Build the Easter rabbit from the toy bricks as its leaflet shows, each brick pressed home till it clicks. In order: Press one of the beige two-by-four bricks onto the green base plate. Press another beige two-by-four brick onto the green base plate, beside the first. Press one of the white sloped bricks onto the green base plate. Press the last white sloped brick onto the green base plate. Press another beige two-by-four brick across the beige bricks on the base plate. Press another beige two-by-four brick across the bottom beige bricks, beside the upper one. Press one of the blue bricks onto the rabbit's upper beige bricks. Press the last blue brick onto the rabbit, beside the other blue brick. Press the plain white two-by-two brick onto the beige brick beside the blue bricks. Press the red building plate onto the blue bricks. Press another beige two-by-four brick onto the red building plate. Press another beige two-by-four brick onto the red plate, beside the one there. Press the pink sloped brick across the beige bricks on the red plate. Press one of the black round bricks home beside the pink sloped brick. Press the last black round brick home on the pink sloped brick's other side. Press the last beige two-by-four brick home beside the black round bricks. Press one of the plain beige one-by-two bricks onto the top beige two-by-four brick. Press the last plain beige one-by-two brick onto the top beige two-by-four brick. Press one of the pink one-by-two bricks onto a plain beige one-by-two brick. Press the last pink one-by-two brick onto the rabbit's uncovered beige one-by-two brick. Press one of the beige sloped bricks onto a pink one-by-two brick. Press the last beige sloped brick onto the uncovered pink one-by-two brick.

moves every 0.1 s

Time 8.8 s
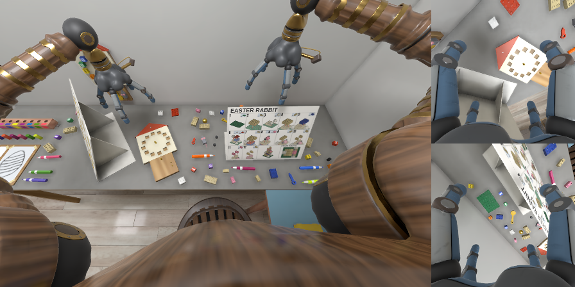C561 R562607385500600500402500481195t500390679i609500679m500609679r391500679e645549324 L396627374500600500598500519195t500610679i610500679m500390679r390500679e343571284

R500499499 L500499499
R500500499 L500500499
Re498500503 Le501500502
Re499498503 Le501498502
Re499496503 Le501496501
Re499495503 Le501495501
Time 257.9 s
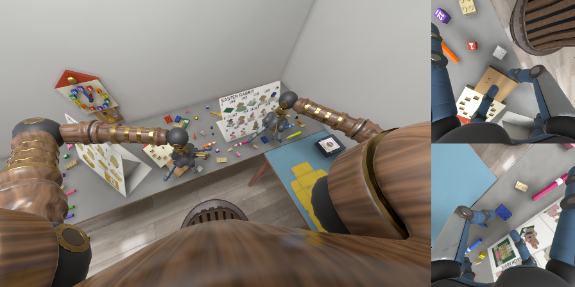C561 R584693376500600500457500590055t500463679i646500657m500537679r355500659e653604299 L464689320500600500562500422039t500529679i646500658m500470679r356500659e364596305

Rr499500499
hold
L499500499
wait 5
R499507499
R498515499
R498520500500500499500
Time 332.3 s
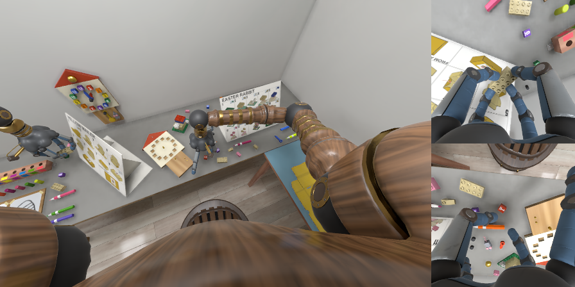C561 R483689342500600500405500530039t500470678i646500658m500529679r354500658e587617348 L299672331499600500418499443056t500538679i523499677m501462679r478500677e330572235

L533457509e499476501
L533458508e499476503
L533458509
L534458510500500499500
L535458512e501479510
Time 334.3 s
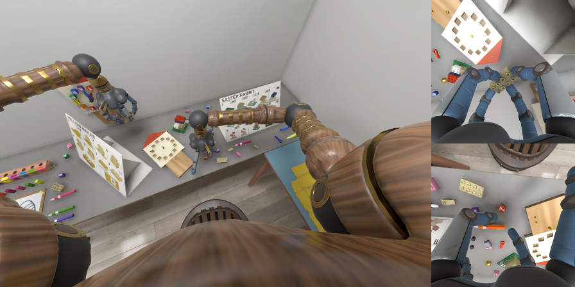C561 R483689342500600500405500530039t500470678i646500658m500529679r354500658e587617348 L381655376499600499439499421056t500538679i523500677m501462679r478500677e342562282

L542522522500492500500e523517537
L542521523500492500500r530502479e525519536
L542520524501492500500e526518534
L542520524501492500500e530517536
L542519525501493500500e533517536
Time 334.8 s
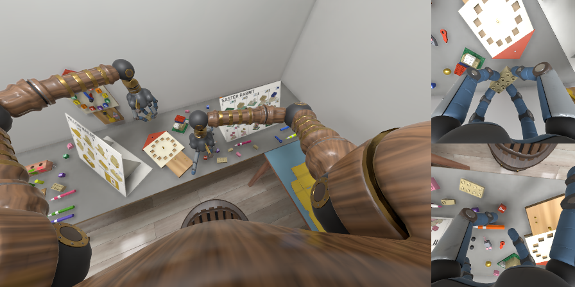C561 R483689341500600500405500530039t500470678i646500658m500529679r354500658e587617348 L404668390500600499453499412056t500538679i523500677m501462679r478500677e356571302

L541517525501493500500e533516532
L540517524501492500500e535516531
L537516522501493500500e534515527
L534515520501495500500e534514525
L529514517501496500500
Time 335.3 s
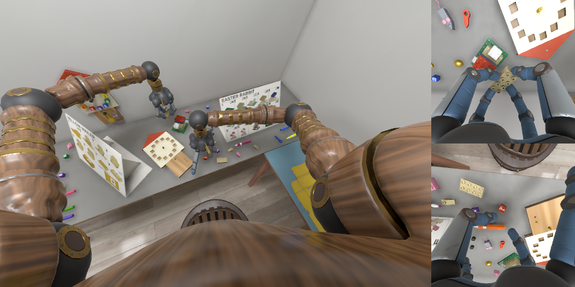C561 R483689341500600500405500530039t500470678i646500658m500529679r354500658e586617347 L424678404500600498464499407056t500538679i523500677m501462679r478500677e373578318

L525513515501497500500
L520513512t500466482i470501480
L514513508
L507513504
L503512500
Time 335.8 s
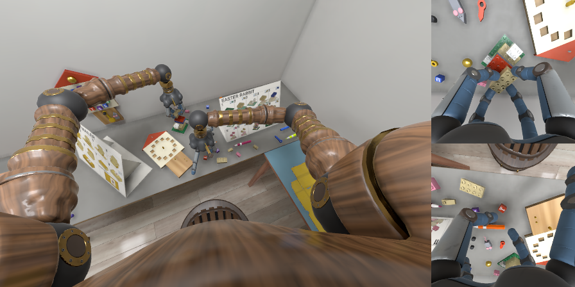C561 R482689341500600500405500530039t500470678i646500658m500529679r354500658e586617347 L434686410500600499467499406056t500538679i523500677m501462679r478500677e384584324

L500506499
L500501498
hold
hold
hold
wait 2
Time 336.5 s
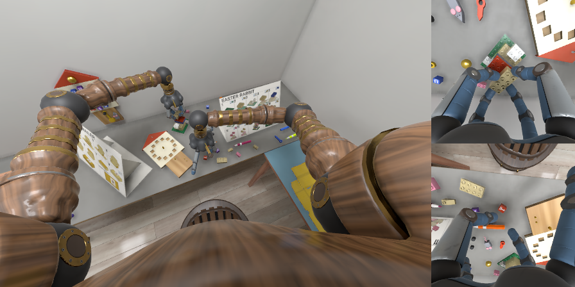C561 R483689341500600500405500530039t500470678i646500658m500529679r354500658e586617347 L434688410500600499467499406056t500538679i523500677m501462679r478500677e384586323

L500502500
L500505500501500500500
L500505499
L499503499e505501503
L500502499
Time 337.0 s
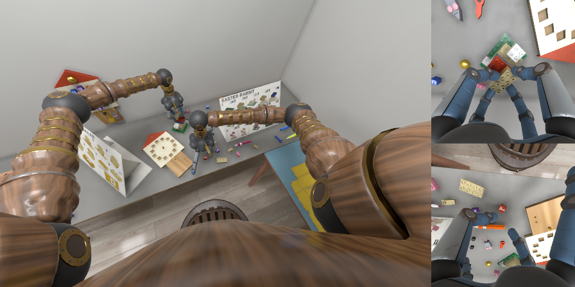C561 R483689341500600500405500530039t500470678i646500658m500529679r354500658e586617347 L433690410500600500467500406056t500538679i523500677m500462679r478500677e384586324

L501502499
L500502499
L500502499t501466481i471502480r529502480
L500504499
L500506499
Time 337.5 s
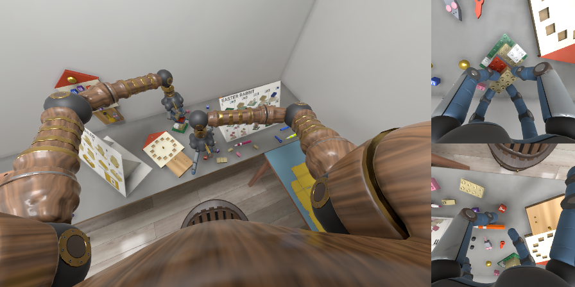C561 R482689342500600500405500530039t500470678i646500658m500529679r354500658e586617348 L433691411500600500467500406056t500537678i523499676m501462679r478500677e385587324

L500509498
L500511498
L500512498
L500511498t500468484i468501477m500546474r532500476
L500512498
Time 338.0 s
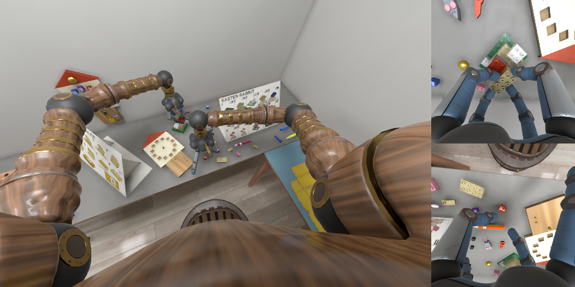C561 R482689342500600500405500530039t500470678i646500658m500529679r354500658e586617348 L433692411500600500467500406056t500537678i523499676m501461679r478500676e385588325

hold
hold
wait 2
L500505498
L500500498t500476489i475501484m500536483r525500484
L500499498t500492497i491500495m500513496r509500495
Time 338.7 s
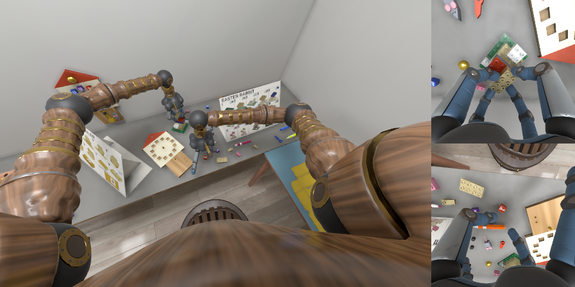C561 R482689342500600500405500530039t500470678i646500658m500529679r354500658e586617347 L433692410500600500467500406057t500538678i523499676m501461679r478499676e385588324

Lt500501500i501500500m500500501r499500500
Lt500501500m500499500
Lt500501500i501500500m500499500r499500500
Lt500501499i501500499m500499499r499500499
Lt500505500i507500500m500496500r493500500
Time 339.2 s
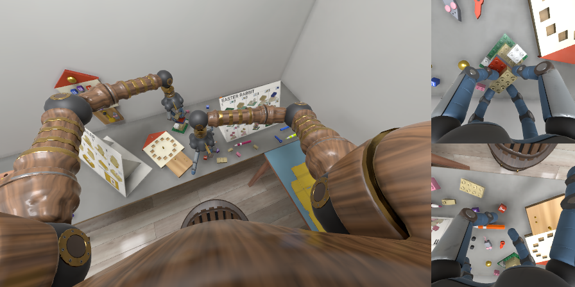C561 R483689341500600500405500530039t500470678i646500658m500529679r354500658e586617347 L433692410500600500467500406062t500541678i526499677m501458679r475500677e384588323

Lt500511500i520501501m500491499r481500501
Lt500509501i518501502r481500502
Lt500503501i514501502m499497500
Lt500497500m499502500
Li505500501r497500500
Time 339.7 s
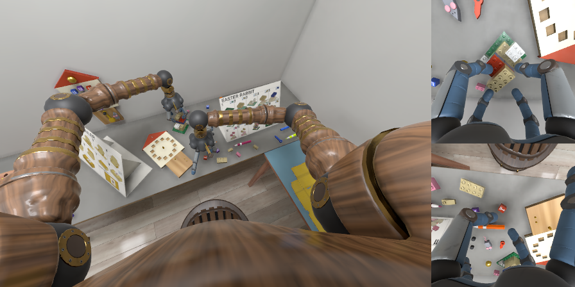C561 R483689341500600500405500530039t500470678i646500658m500529679r354500658e586617347 L433692410500600500467500406075t500548679i544500678m500453679r455500679e385588323

Li504500501m500502500
Lt500499500i504500501
hold
Li503500501
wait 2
R502500499t500497501m500503500 L501499499
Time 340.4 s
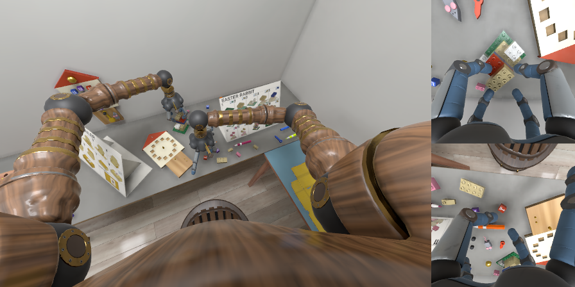C561 R483689341500600500405500530039t500470678i646500658m500529679r354500658e586617347 L433692410500600500467500406073t500546679i546500679m500454679r454500678e385588323

R508500498500498500500t500491501m500509500 L501492499i502500501
R516499496500495500500t500486500m500514500 L499485499e500491502
R524498494500491500500t500485500m500515500 L493480495i499500500
R529498493500488500500 L488478489
R531498492500486500500 L476481482i498500499
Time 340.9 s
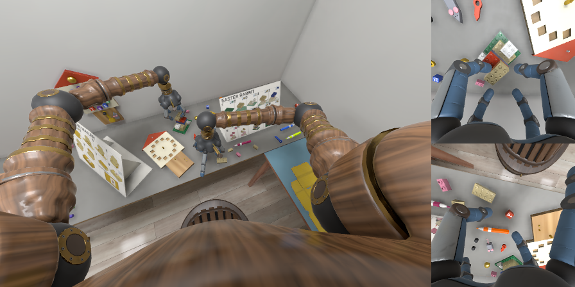C561 R491689340500600500402500520070t500455679i646500658m500544679r354500658e596615345 L431686409500600500467500406073t500546679i548500679m500454679r454500678e379583321

R532499492500485500500t500499500e531484495 L466486476e470491481
R530500492500486500500 L460490473e468491478
R528501494500488499500 L458491471e466493472
R523504495499492499500 L458493470e468495471
R517507496499495499500 L458494471e471495471
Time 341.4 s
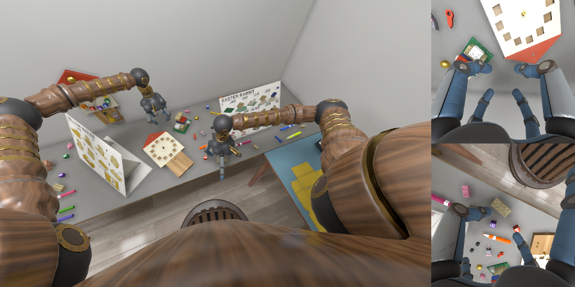C561 R508689337500600500400500493076t500452679i646500658m500547679r354500658e612607342 L409678393500600501467501406073t500546679i546500679m500454679r454500678e360577306

R510510498500497500500 L461494473e475494473
R504511499 L465495475
R501507499 L469496478
L472496481
L476496483
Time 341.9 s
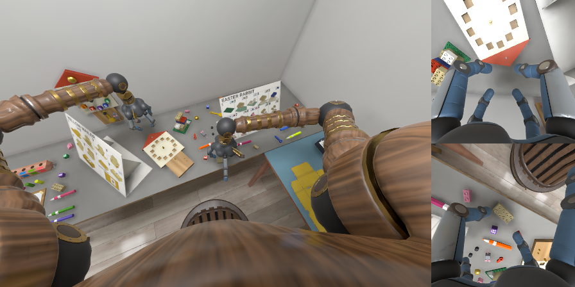C561 R511694336500600500400500491076t500452679i646500658m500547679r354500658e614608340 L390676380500600501467501406073t500546679i546500679m500454679r454500678e347575290

R500499499 L480496485e491494487
L484496488e494495491
L488497491
L494499494
hold
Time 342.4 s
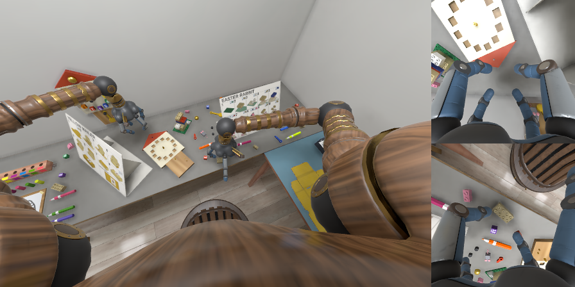C561 R511694336500600500400500491076t500452679i646500658m500547679r354500658e614608341 L382675374500600500467500406073t500546679i546500679m500454679r454500678e343573283

hold
hold
hold
hold
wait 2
R500507499
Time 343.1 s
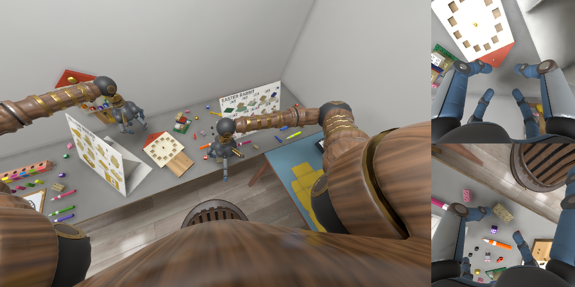C561 R511694336500600500400500491076t500452679i646500658m500547679r354500658e614608340 L382675374500600500467500406073t500546679i546500679m500454679r454500678e343573283

R500516499
R500521499500501500500
R501523499
R501521499
R501518499
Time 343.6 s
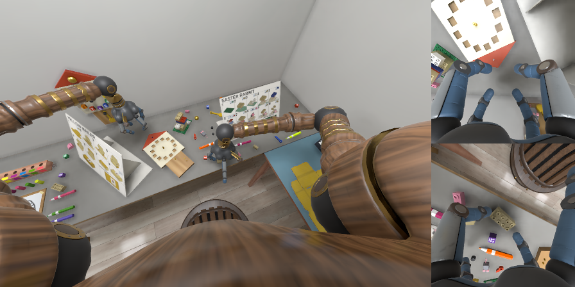C561 R511705336500600500400500492076t500452679i646500658m500547679r354500658e613613338 L382675374500600500467500406073t500546679i546500679m500454679r454500678e343573283

R501514499
R500510500
R500506499
hold
R501499499
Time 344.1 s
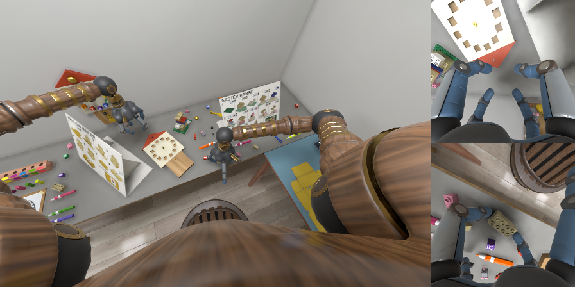C561 R510710336500600500400500492076t500452679i646500658m500547679r354500658e612616337 L382675374500600500467500406073t500546679i546500679m500454679r454500678e343573283

Rt500503500m500497500
Rt500509500m500491500
Rt500512500m500488500
Rt500508498i498500502m500489497r502500502
Rt500516493i494500505m500476489r507500506
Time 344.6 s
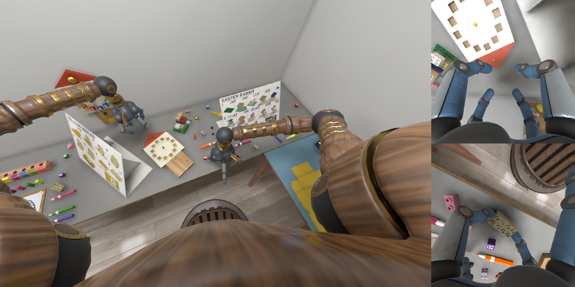C561 R511710336500600500400500492060t500461679i645500658m500540679r355500658e612616337 L382675374500600500467500406073t500546679i546500679m500454679r454500678e343573283

Rt500526486i492500506m500462479r508500506
Rt500528485i492500506m500461478r508500506
R501501499t500528485i492500506m500461478r508500506
R501503499t500527486i492500505m500460478r508500505
Ri492500505r508500505
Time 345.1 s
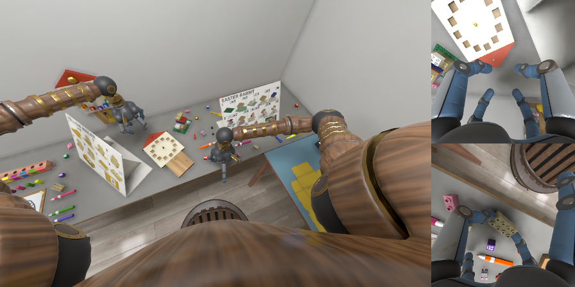C561 R511710336500600500400500492057t500462678i635500666m500538678r366500667e612616337 L382675374500600500467500406073t500546679i546500679m500454679r454500678e343573283

Ri492500505r508500505
Ri492500505r508500505
Ri492500504r509500505
Ri492500504r509500504
Ri493500504r507500503
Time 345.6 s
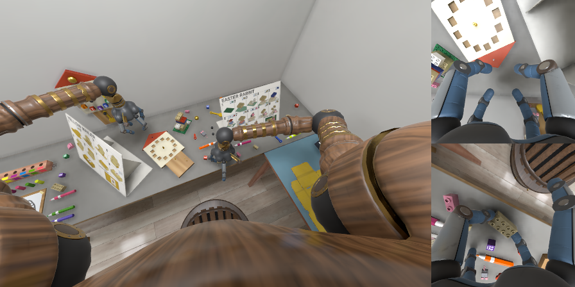C561 R511710336500600500400500492057t500462678i621500674m500538678r380500675e612616337 L382675374500600500467500406073t500546679i546500679m500454679r454500678e343573283

hold
hold
R501499500
R501497500
R500491499
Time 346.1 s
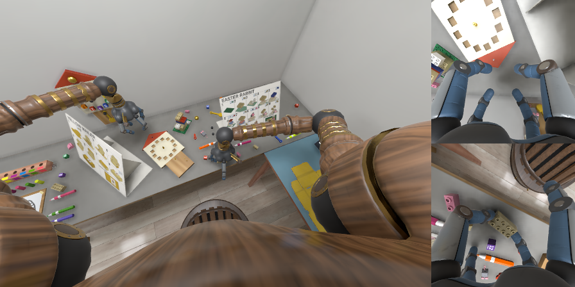C561 R511710336500600500400500492057t500462678i616500677m500539678r384500676e612616337 L382675374500600500467500406073t500546679i546500679m500454679r454500678e343573283

R500484499
R497479503
R493475509500499500500
R486473516500495500500
R479474523500490500500
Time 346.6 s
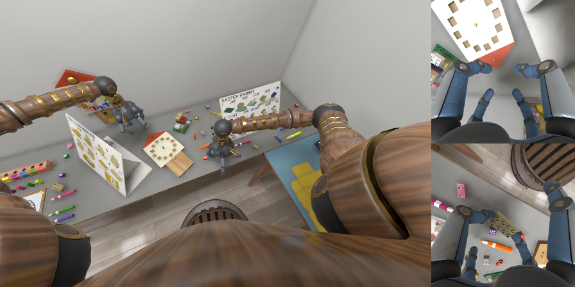C561 R508700339500600500401500490057t500462678i616500677m500538678r384500677e610610342 L382675374500600500467500406073t500546679i546500679m500454679r454500678e342573283

R475476527500486500500
R474476529500484500500e471476525
R473477530500483500500e470475524
R473479530500483500500
R473481530500483500500
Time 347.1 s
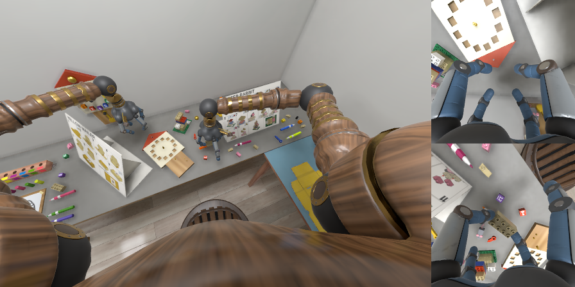C561 R492685357501600499409500459057t500462678i616500677m500538678r384500677e594598354 L382675374500600500467500406073t500546679i546500679m500454679r454500678e343573282

R473482531500483501500
R472484531501483501500
R471486532501483501500e467485512
R471490532500483500500e464486511
R471492533501483500500e465491508
